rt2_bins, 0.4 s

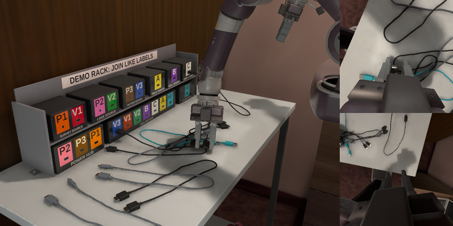R 333 -300 293, 27 11 -96, 35 -94 -1, 29. L 412 159 23, -9 28 -96, 95 32 0, 32. Base. Camera 38 977 490, 48 -79 -38, -85 -52 1

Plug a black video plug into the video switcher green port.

0 128 128 128 128 128 128 176 126 135 147 128 128 128 167 128 128 128
